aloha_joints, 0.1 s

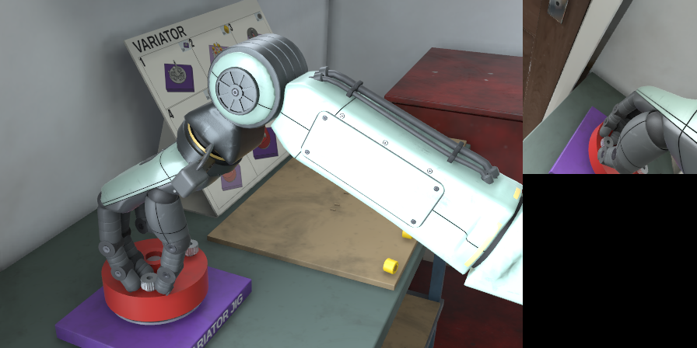R joints 0 6 108 1 -77 -1, 610 26 892, 0 1 -100, 100 3 0, 14, tips 19 39 149, 31 72 150, 8 72 151, -14 48 80. Torso joints 706. Camera 237 451 1278, 44 -79 -43, -88 -48 0
[-0.004, 0.103, 1.879, 0.021, -1.338, -0.017, 0.12, 0.019, 0.039, 0.149, 0.031, 0.072, 0.150, 0.008, 0.072, 0.151, -0.014, 0.048, 0.080, 0.706]

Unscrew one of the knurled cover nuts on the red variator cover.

[-0.024, 0.098, 1.882, -0.030, -1.333, 0.047, 0.12, 0.020, 0.037, 0.148, 0.031, 0.069, 0.150, 0.008, 0.073, 0.149, -0.014, 0.048, 0.080, 0.706]
